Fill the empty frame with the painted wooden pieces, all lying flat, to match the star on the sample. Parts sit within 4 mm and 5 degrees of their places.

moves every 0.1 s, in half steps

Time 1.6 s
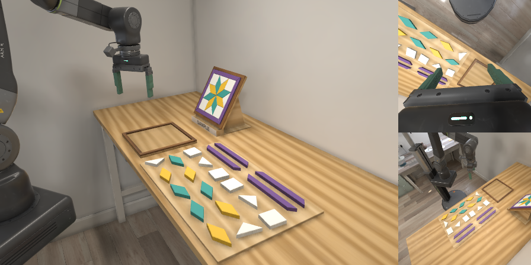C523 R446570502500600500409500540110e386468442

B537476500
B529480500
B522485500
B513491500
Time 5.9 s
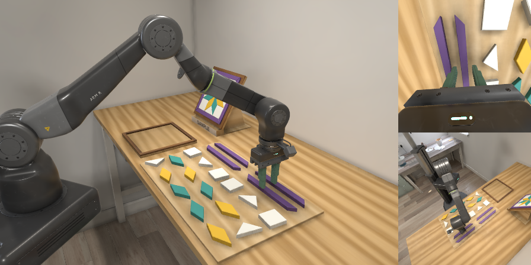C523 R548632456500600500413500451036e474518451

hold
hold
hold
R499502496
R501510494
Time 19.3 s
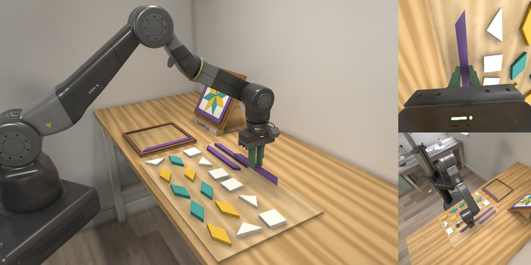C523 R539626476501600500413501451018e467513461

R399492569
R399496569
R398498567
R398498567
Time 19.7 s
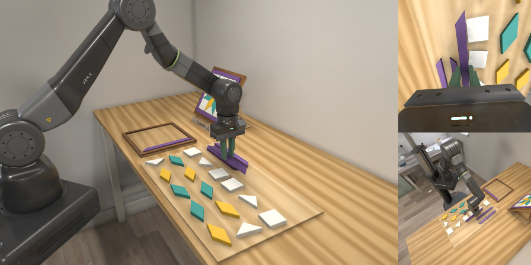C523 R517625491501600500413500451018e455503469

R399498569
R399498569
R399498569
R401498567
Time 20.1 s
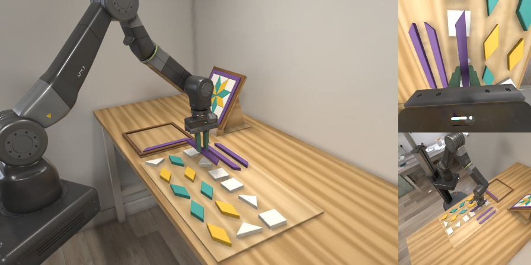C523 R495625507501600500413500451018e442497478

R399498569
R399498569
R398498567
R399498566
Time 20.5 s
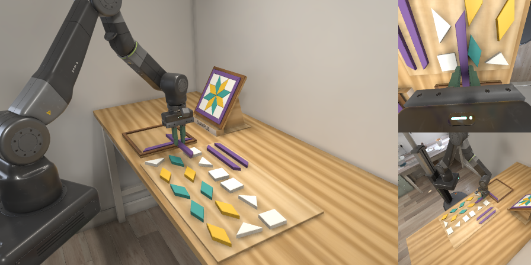C523 R473625522501600500413500451018e429494486

R401498567
R399498569
R399498569
R401498567
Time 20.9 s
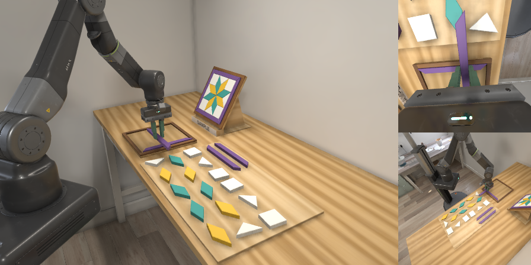C523 R451625537501600500413500451018e416494493

R401502567
R402508566
R412512559
R428516550
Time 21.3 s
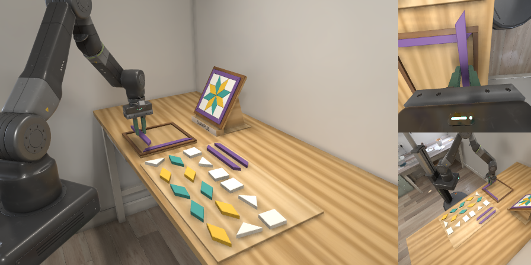C523 R431628551501600500413500451018e403496500

R449520535
R466520522
R484518509
R496514501
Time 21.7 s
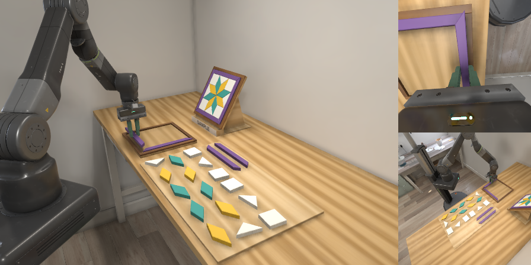C523 R425632556500600500413500451018e399500505

R500510497
R502504499
R502500499
hold
hold
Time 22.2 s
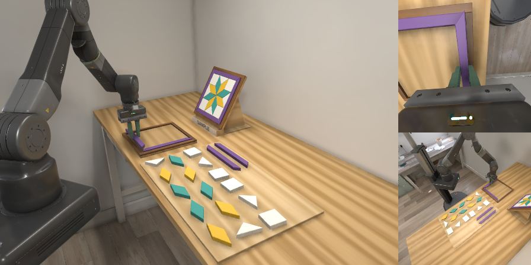C523 R425633556500600500413500451018e399501506

hold
hold
R502500496
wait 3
R500498500
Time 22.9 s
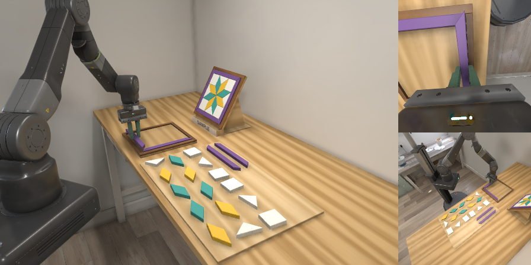C523 R426633556500600500413500451018e399501506

R500502500
R500504500
R500508500
R500510497
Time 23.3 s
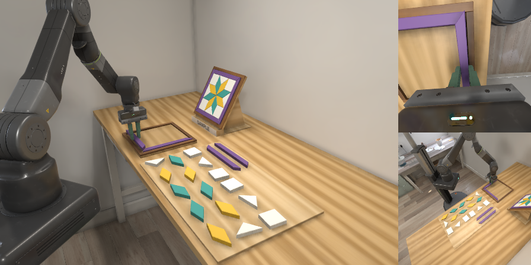C523 R426635556500600500413500451018e399502507

R500510497
R499508496
R498508497
R498506497
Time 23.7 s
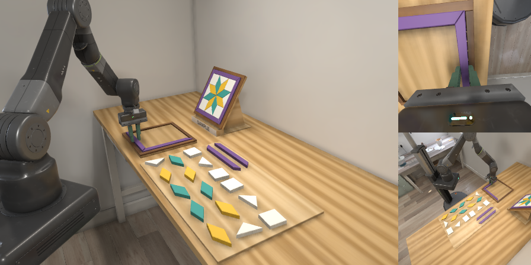C523 R425637556500600500413500451018e400503508

R499504498
hold
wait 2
R502498499500500500510
R502498499500500500509
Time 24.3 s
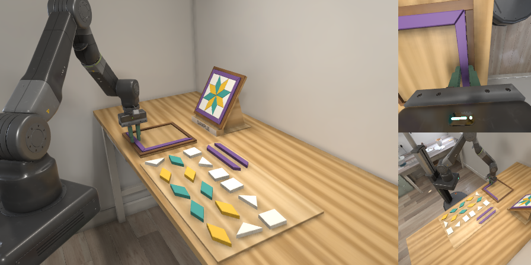C523 R425638556500600500413500451018e400504508

hold
hold
hold
R499500498
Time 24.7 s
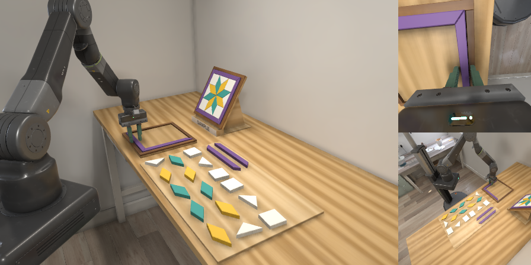C523 R426638556500600500413500451027e400504508

hold
hold
hold
R500482497
R502466496500500500508
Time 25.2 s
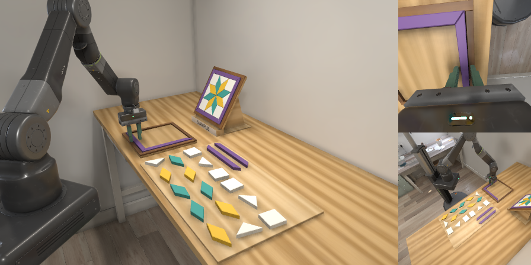C523 R426635556500600500413500451027e399503507

R519460489
R540462481
R566462469
R587466456
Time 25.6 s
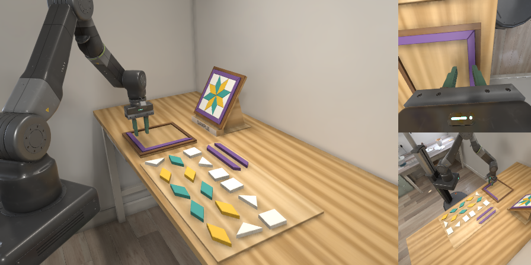C523 R437627551500600500413500451035e404498502

R604472449
R610478447
R613484448
R613490448
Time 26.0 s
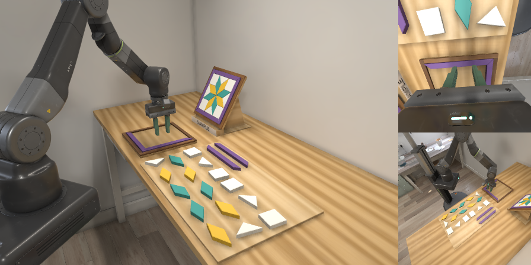C523 R458623541500600500413500451035e417495494

R612496446
R612498446
R613498448
R613502448
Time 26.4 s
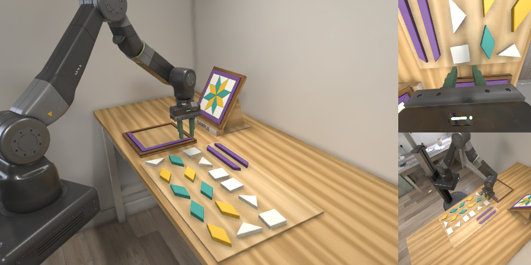C523 R486623528500600500413500451035e432498489

R610508447
R608514448
R597520454
R582522460
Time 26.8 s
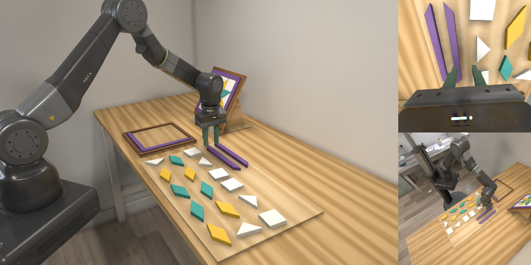C523 R509627517500600500413500451035e446506484

R556526472
R534526482
R514522492
R505516496
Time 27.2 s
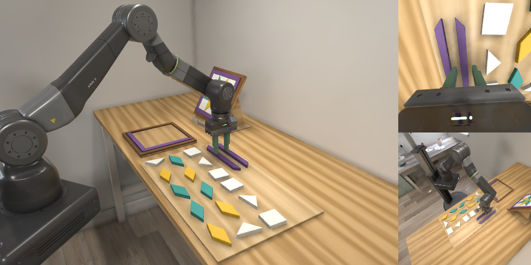C523 R516632514500600500413500450035e453512483

R499510498
hold
hold
R497498500
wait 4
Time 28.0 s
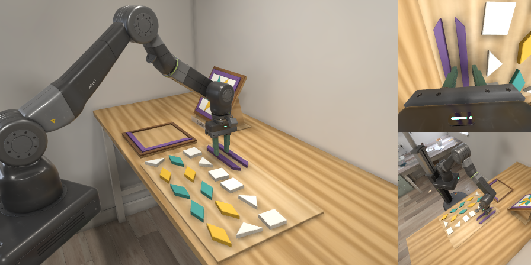C523 R516633514500600500413500451035e453513483

R494498499
hold
R497498500
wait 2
R498510501500502500500
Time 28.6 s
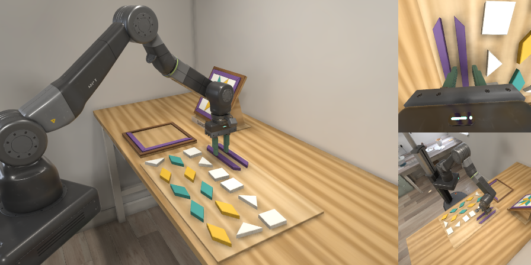C523 R515634514500600500413500451035e453513483

R500522503
R500520503
R498510501502500499465
R497502500
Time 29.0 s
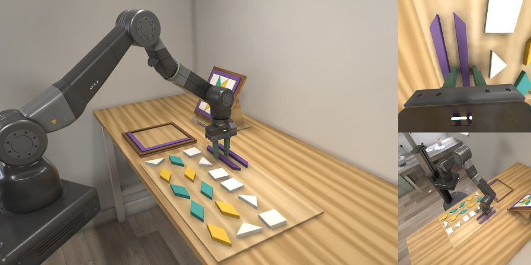C523 R516638514500600500413500451034e455515485

R497500500500500500500
R497498500
hold
hold
R499478498
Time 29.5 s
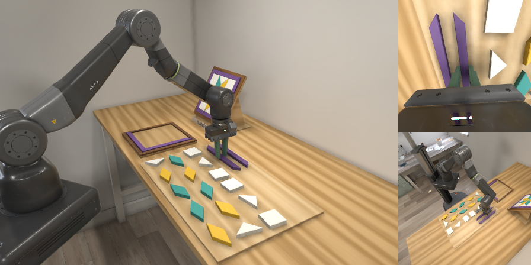C523 R516637514500600500413500451018e455516485

R496458501
R486456515
R475464533
R460470557
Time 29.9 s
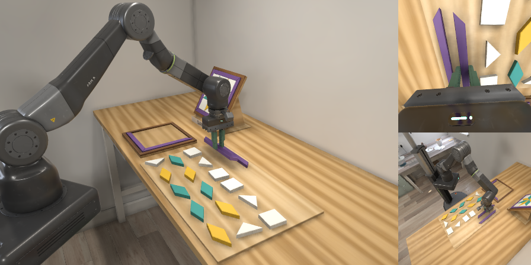C523 R512629520500600500413500451018e451511485

R446474576
R438480587
R434484593
R432492594
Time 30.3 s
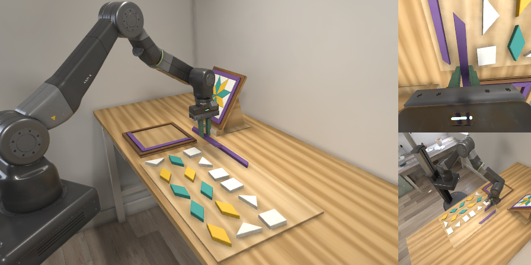C523 R499625539500600500413500451018e441510493

R432496594
R432498597
R432500597
R433504595
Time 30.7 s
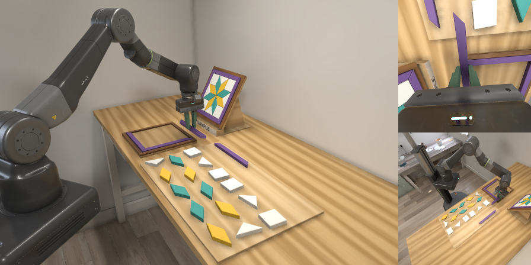C523 R484626561500600500413500451018e432514503

R434508593
R441510582
R451514568
R464518549
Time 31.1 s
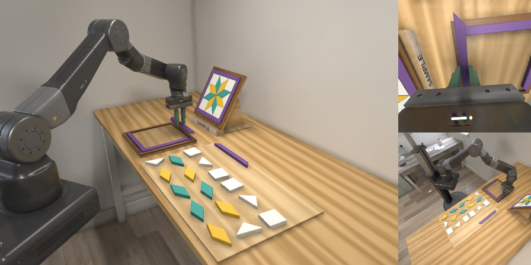C523 R472629578500600500413500451018e425523513

R476520532
R491518514
R497516502
R499508498
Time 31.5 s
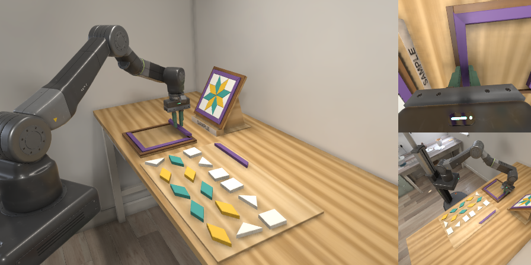C523 R471632581500600500413500451018e424527516

R499504498
hold
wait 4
R500498497
hold
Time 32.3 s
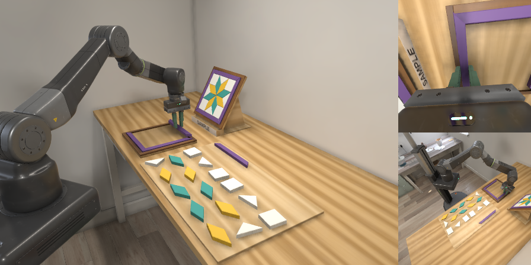C523 R471633581500600500413500451018e424528516

hold
hold
R499500498
R499502498
R499506498
